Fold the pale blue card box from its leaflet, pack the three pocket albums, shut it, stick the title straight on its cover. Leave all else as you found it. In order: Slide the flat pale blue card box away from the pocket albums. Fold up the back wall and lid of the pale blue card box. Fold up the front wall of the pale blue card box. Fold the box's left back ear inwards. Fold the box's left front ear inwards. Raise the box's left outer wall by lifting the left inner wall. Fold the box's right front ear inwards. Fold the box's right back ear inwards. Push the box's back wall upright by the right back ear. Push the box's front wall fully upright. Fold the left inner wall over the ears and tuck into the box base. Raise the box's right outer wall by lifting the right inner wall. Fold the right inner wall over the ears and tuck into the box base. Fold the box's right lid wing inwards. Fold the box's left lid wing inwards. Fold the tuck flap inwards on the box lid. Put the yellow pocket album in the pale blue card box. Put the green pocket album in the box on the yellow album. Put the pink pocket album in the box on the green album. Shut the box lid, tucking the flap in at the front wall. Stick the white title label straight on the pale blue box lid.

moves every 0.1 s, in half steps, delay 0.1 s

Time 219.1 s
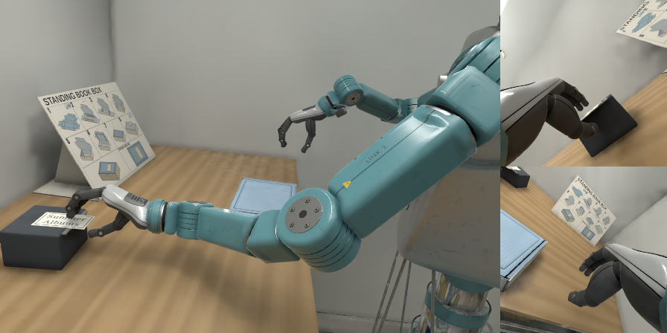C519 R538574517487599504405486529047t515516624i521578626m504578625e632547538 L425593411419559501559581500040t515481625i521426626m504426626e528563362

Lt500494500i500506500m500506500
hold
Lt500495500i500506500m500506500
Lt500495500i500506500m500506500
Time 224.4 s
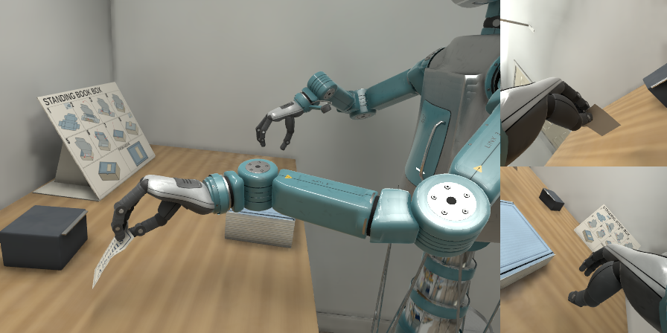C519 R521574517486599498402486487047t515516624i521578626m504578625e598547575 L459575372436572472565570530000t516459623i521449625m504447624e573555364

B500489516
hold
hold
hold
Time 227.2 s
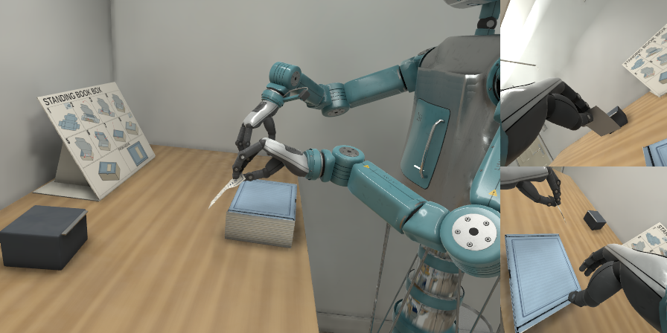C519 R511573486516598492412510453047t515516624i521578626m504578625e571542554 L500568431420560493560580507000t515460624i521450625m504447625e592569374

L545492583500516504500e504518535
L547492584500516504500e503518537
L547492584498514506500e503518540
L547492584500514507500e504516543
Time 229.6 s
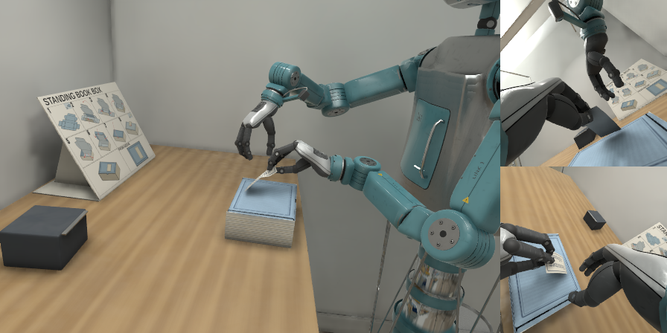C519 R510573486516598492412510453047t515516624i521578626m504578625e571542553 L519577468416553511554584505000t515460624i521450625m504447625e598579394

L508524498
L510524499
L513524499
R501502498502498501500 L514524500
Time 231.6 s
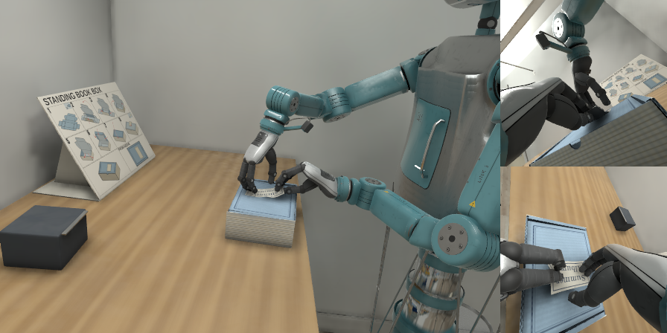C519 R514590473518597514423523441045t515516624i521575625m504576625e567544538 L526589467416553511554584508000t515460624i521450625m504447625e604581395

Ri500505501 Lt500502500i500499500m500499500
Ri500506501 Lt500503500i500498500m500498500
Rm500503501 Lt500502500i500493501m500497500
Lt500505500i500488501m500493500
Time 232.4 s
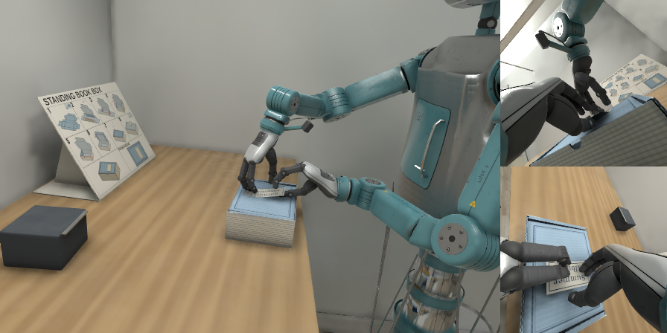C519 R514590473518597514423523441046t515516624i521576625m504577625e568544538 L525589467416553510553584508020t515471624i521436626m504437625e604581395

Rm500504501
Ri500509501
Lt501505501
Rm500504501
Ri501510500
hold
L503504502t501504501
L516502501
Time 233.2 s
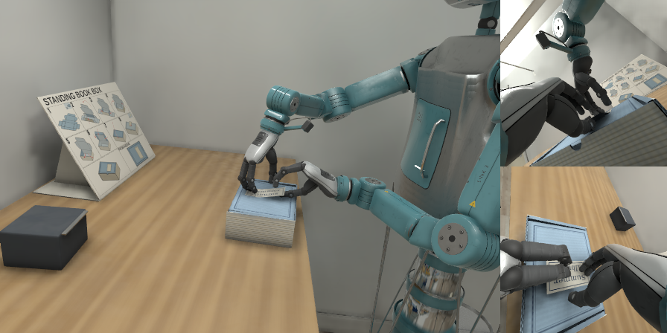C519 R514590473518597514423523441047t515516624i521577625m504578625e568544538 L526589467415552510553584508022t515473624i521436625m504436625e604581395

Ri500510501 L529500495501502498500
L532492483501508498500t501504501
Ri500510501 L524484473500516500500t500502501
L514476459500526500500t499498500
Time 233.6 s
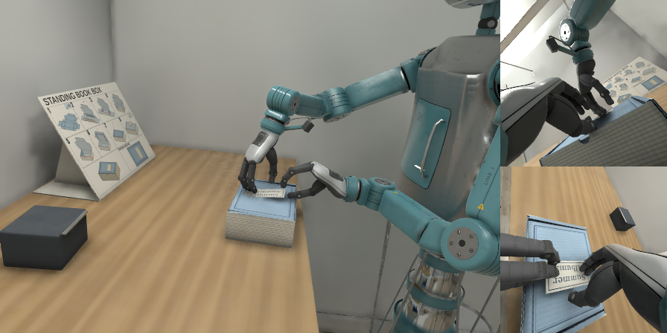C519 R514590473518597514423523441047t515516624i521577625m504578625e568544538 L531588465416553514554584507025t516476625i521436625m504436625e607581391

L507472448500532500500t499494500
L501470439500536500500e484436383
R502510501 L497470434500536500500e484422383
R504498500 L493472429500536500500e489410389
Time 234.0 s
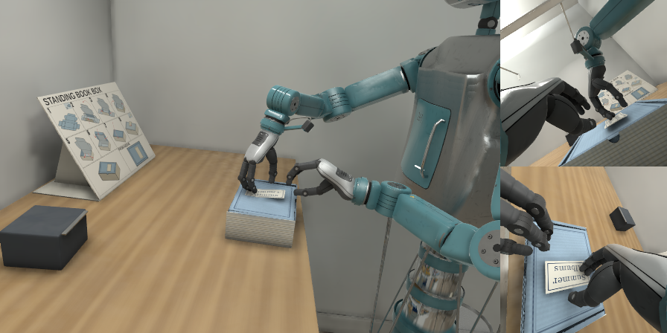C519 R514590473518597514423523441047t515516624i521578625m504579625e568544538 L533581454422553533554584493020t515471625i521436625m504436625e605572370

R512488500 L489472427500536500500
R524490496m500499500 L489470427500534500500
R534500495i500497500m500497500 L491470428502534501500
R526514500i500492499m500497499 L491474435502532501500
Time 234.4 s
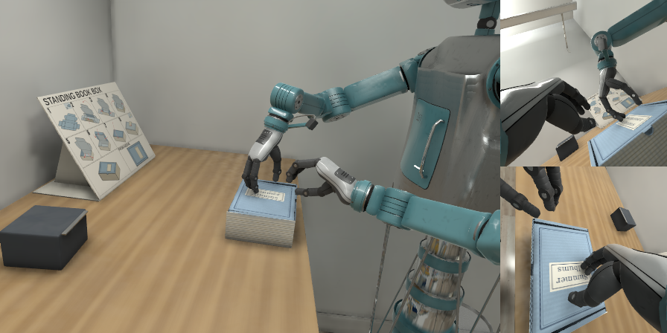C519 R517588473519597515423524441053t515516624i521587626m504580626e568544539 L531575440433553552551584480019t515470625i521436625m504436625e604552349

R509522501i500492499 L492482445500526500500
R500518500 L495490466499516497500
R503512502i500497500
R510498504
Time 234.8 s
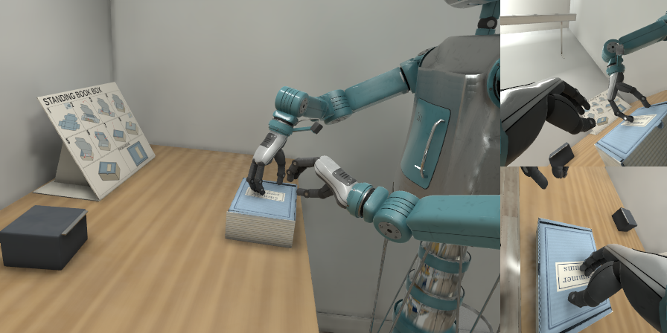C519 R519590472518597514422523441048t515515624i521579625m504578625e569546540 L531572430443554562547584471019t515470625i521436625m504436625e606537340

R515486502i500498501e496490507
R525486497
R535498496
R528516497i500501500
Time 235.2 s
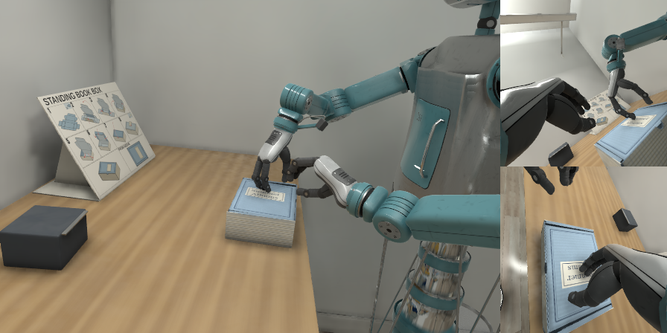C519 R524588472519597515423524441047t515516624i521577626m504578625e569545541 L531572431443553562547584472019t515470625i521436625m504436625e605537340

R510522499
R500516500
R500510500
R506496502
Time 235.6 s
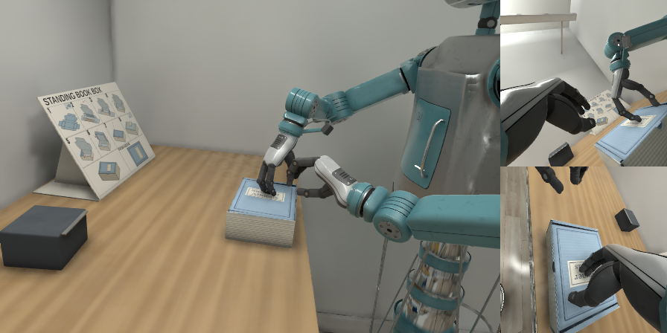C519 R526590472518597514423523441046t515516624i521575625m504577625e570548542 L531572431443553562547584472019t515470625i521436625m504436625e606537340

R512484500i500503500
R525486497
R536498495
R527514495
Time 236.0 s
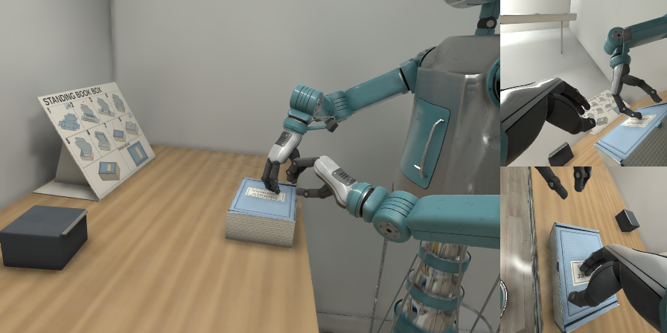C519 R530588471519597515423524441047t515516624i521578625m504578625e570547543 L531572431443553562547584472019t515470625i521436625m504436625e605537340

R510522499i500499500
R500518500
R501506503
R501488503i500501501
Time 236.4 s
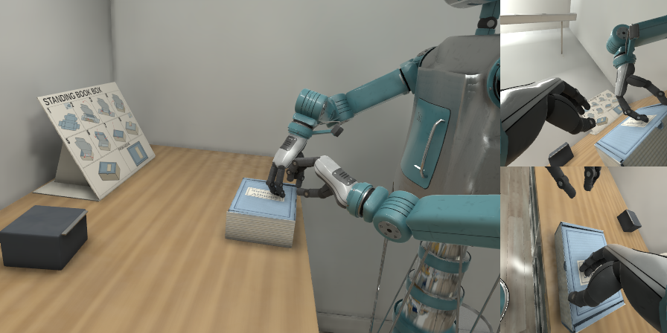C519 R532590471518597514423523441046t515516624i521577625m504577625e572549544 L531572431443553562547584472019t515470625i521436625m504436625e605537340

R501466506
R502448515499504502500
R504444531497510505500
R508450555495516508500
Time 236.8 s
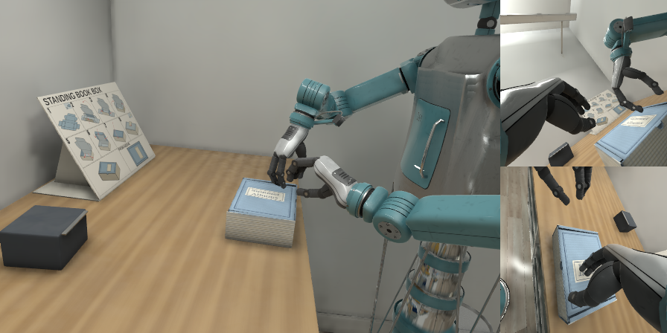C519 R532583473518597514421523443047t515516624i521578626m504578625e571547545 L531572431443553562547584472019t515470625i521436625m504436625e605537340

R508454574493520512500
R510456582493522512500e529488582
R511458580493522512500
R508464569495520511500
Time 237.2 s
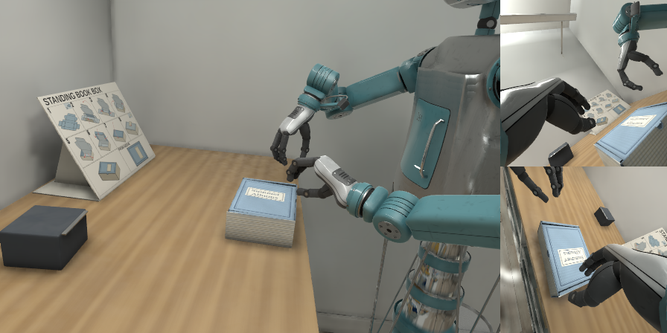C519 R534573488511599506412513454047t515516624i521578626m504578625e575545559 L531572431443553562547584472019t515470625i521436625m504436625e605537340

R508472555497516508500
R504484531498508503500
hold
hold
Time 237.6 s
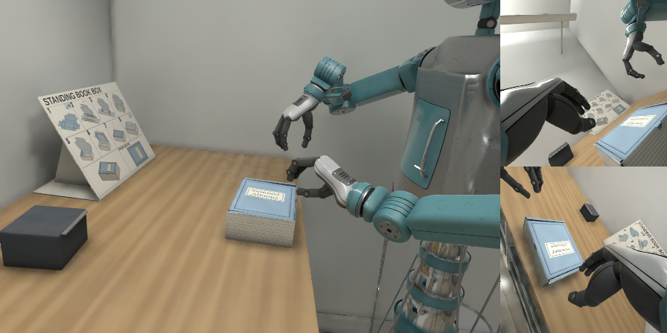C519 R535568498506600502408507462047t515516624i521578626m504578625e581543569 L531572431443553562547584472019t515470625i521436625m504436625e605537340

hold
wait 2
L502502501
hold
hold
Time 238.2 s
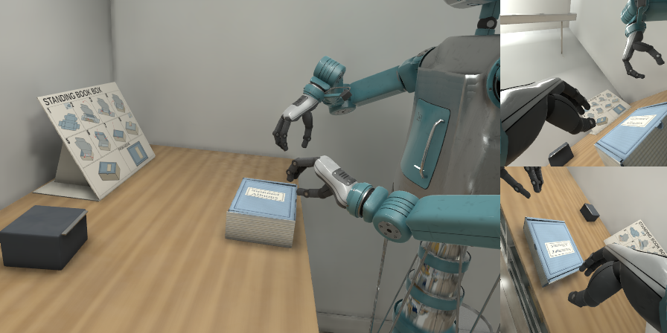C519 R535568498507600503408507462047t515516624i521578626m504578625e581543569 L531572431443553562547584472019t515470625i521436625m504436625e606537340

hold
hold
hold
hold
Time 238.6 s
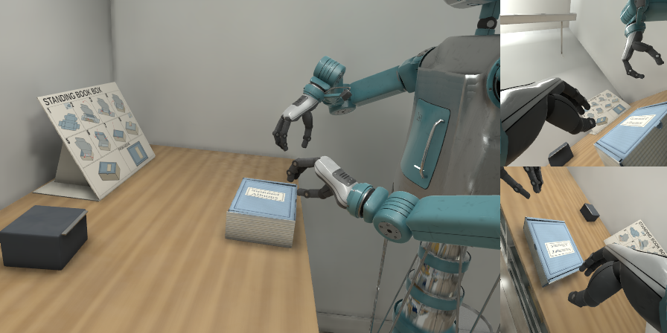C519 R535568498507600503408507462047t515516624i521578626m504578625e581543569 L531572431443553562547584472019t515470625i521436625m504436625e606537340

hold
hold
hold
hold
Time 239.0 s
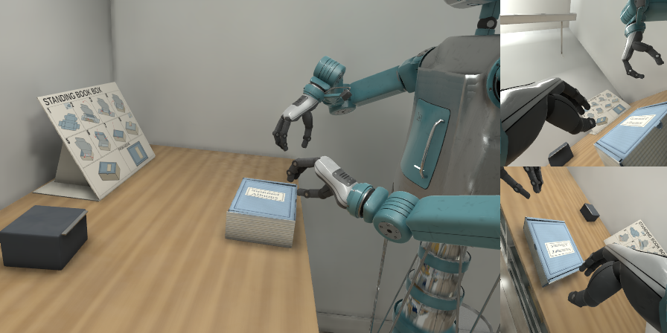C519 R535568498507600503408507462047t515516624i521578626m504578625e581543569 L531572431443553562547584472019t515470625i521436625m504436625e606537340

done
